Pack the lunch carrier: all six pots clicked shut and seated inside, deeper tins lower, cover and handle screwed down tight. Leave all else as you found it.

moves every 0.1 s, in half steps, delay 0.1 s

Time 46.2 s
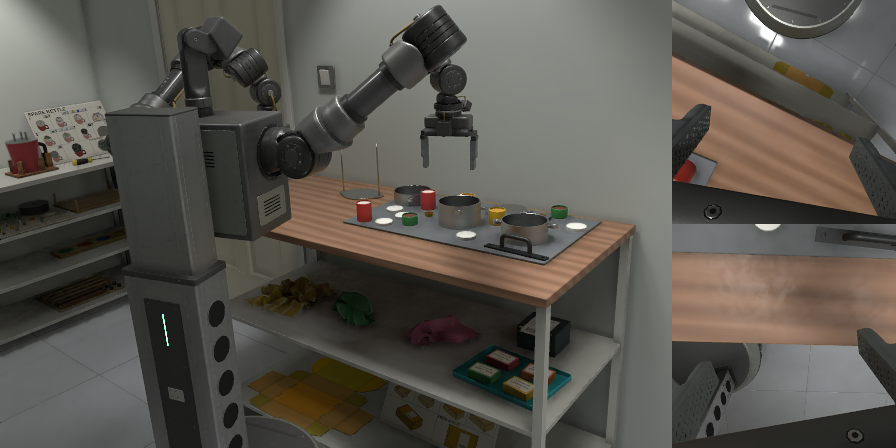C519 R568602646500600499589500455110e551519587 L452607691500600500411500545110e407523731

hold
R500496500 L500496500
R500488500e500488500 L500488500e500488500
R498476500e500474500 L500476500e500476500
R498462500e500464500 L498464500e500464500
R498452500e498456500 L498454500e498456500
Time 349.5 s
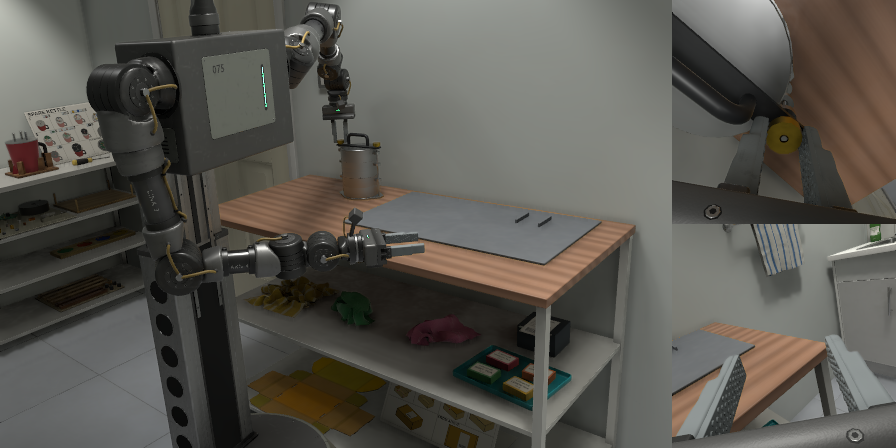C519 R542629589600500507507500400064e411626570 L500615818500600500401500512026e493510760

L500500500500498500510
L500500500500498500507
hold
hold
L500498498500492500500
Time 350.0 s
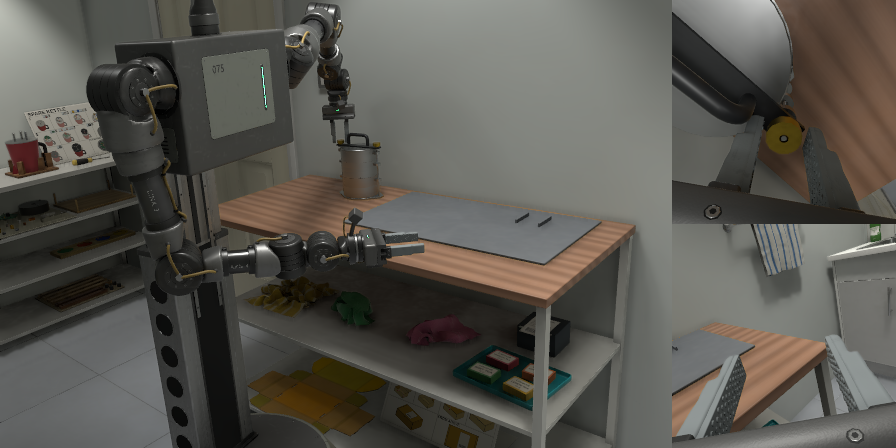C519 R542629589600500507507500400064e411626570 L500615818500600500401500512033e493510760

L500498498500456500500
L498498500500418500500
L498500500500396500500
L500500500500390500500
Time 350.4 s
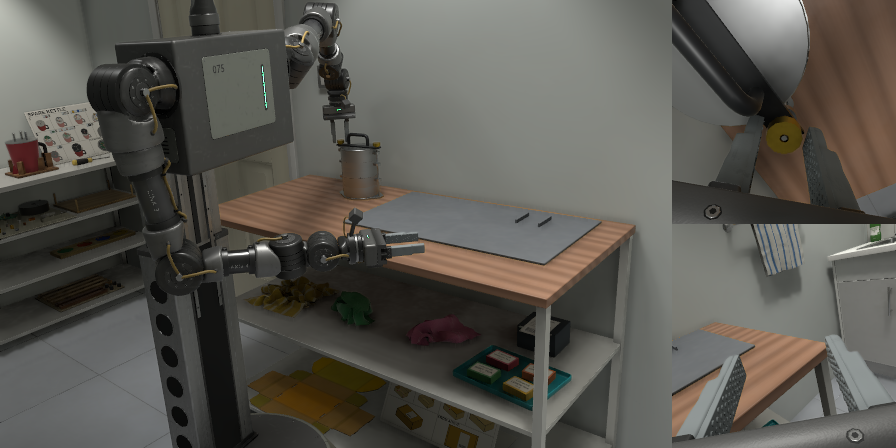C519 R542629589600500507507500400064e411626570 L500615818500600500404500473033e490509760

L500500500500390500500e471502505
L500500498500390500500
L500498500502390500500
L500498500500392500500
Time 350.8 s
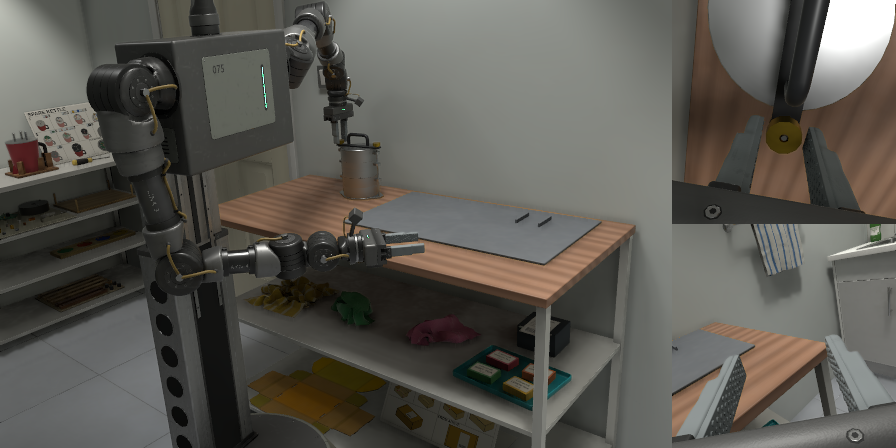C519 R542629589600500507507500400064e411626570 L500615818500600500451500413033e484510761

L500498500500390500500
L500500500500392500500
L500500500500392502500e477520506
L500500498500392500500
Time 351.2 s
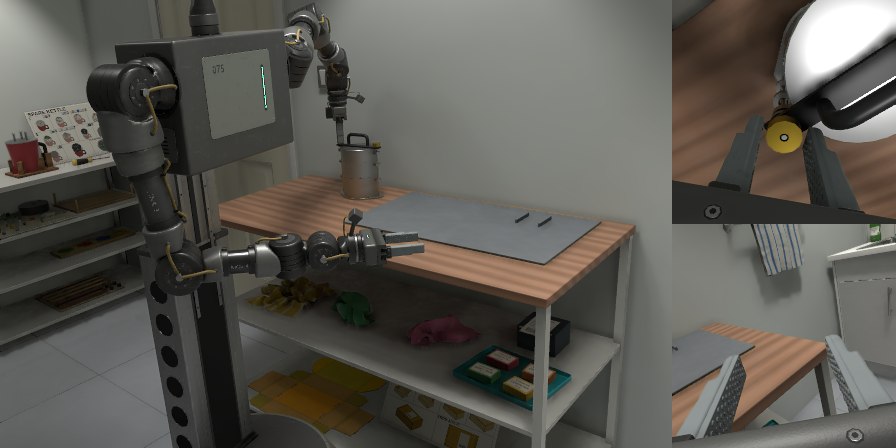C519 R542629589600500507507500400064e411626570 L500615818500600500527500404033e480513763

L500500500500390500500
L498500500500390500500
L500498500500390502500
L500498498500392502500
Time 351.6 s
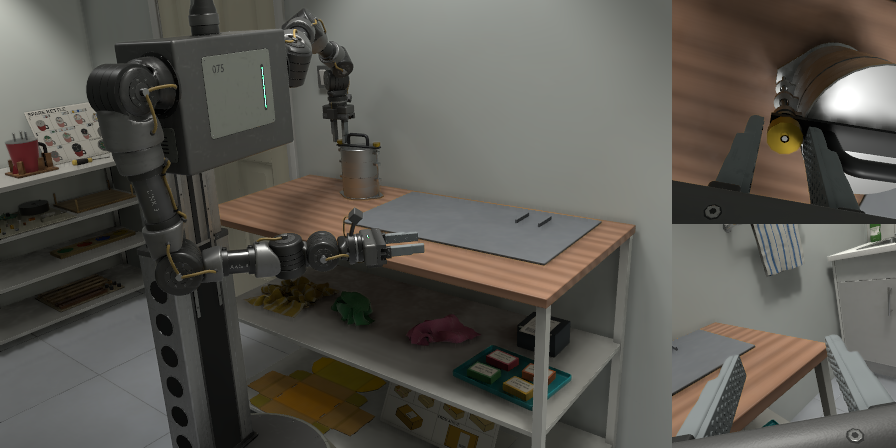C519 R542629589600500507507500400064e411626570 L500615818500600500587500452033e476518764

L500500500500392500500
L500500500500390500500
L500500500500390500500
L500500500500390500500
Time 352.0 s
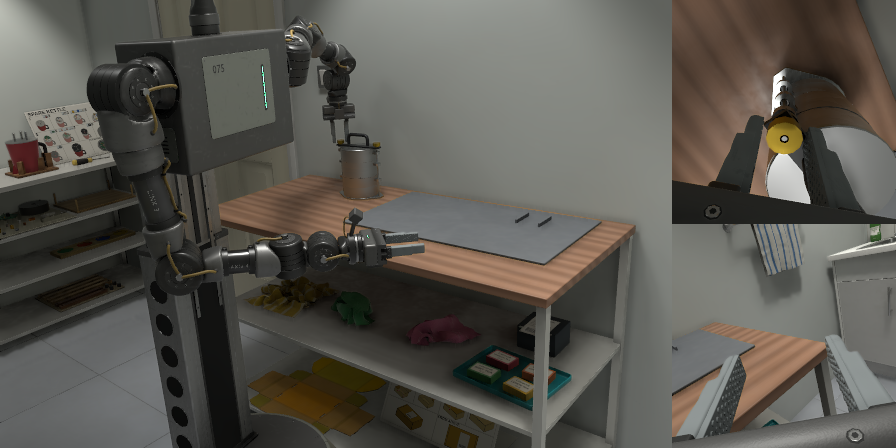C519 R542629589600500507507500400064e411626570 L500615818500600500596500528033e475523764

L498500500500392500500
L500500498500390500500
L500498498500390500500e504512500
Re500498500 L500498500498390500500e506500501
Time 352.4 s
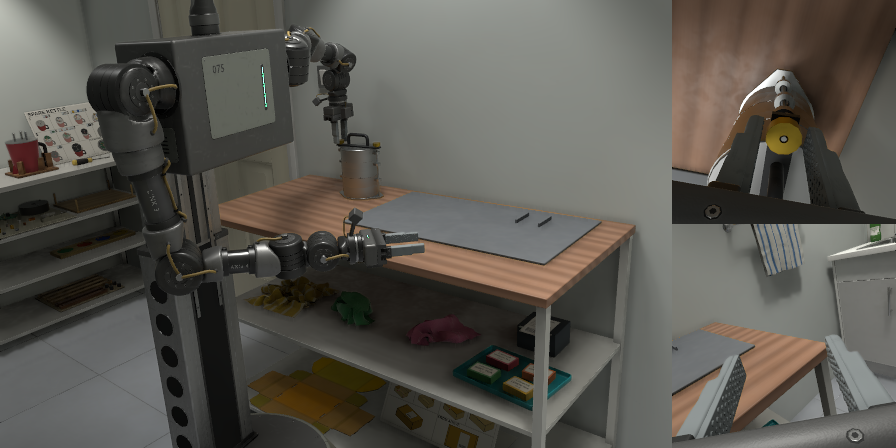C519 R542629589600500507507500400064e411625570 L500615818500600500549500587033e474528765

L500500500500390500500e502498498
L500502498500392500500e498502498
L500496500500390500500e500496500
L498498500500396500500
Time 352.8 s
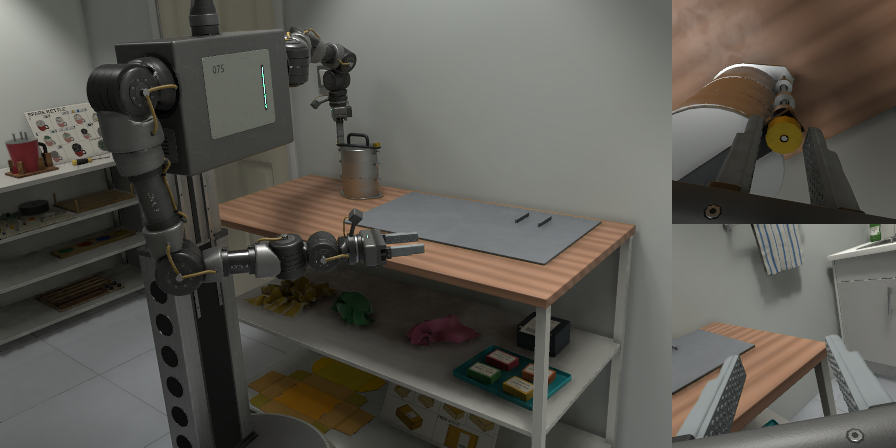C519 R542629589600500507507500400064e411626570 L500615818500600500473500596033e474527765

L500500500500434500500
L500500500500474500500
L500500498
L500500498500500500485
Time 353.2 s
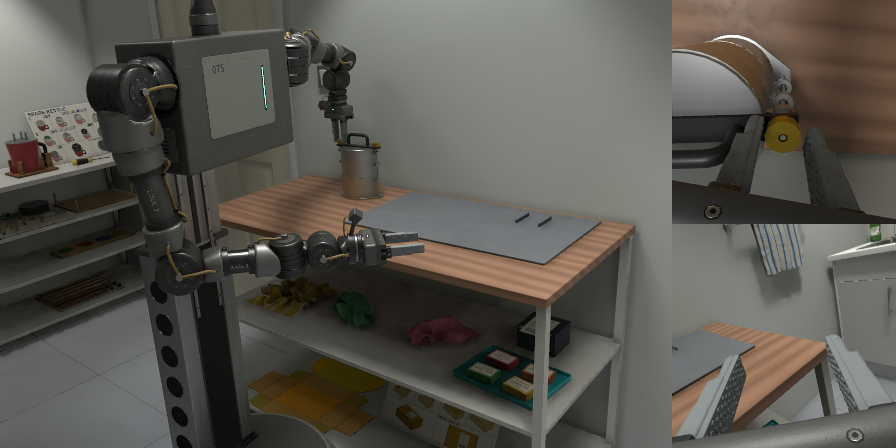C519 R542629589600500507507500400064e411626570 L500615818500600500438500578033e474529765

hold
hold
hold
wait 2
L500500500500544500490
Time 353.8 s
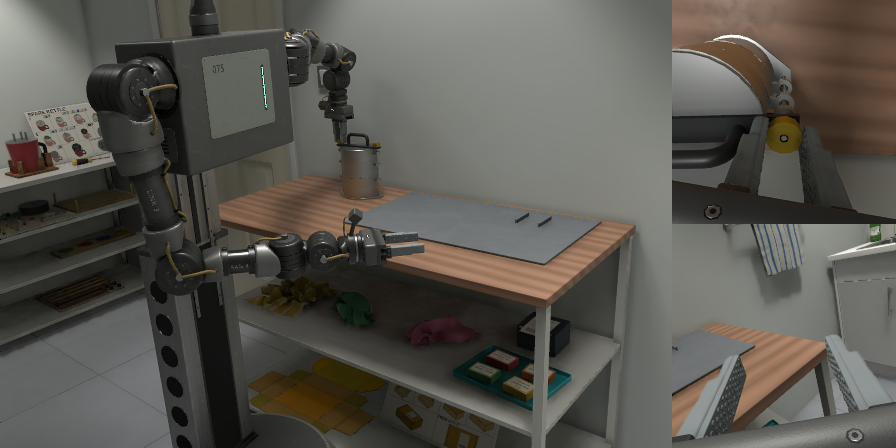C519 R542629589600500507507500400064e411626570 L500615818500600500438500578026e474529765

L500500500500590500500e502474498
L500500500500612500500
L500500500500612500500
L500500500500610500500
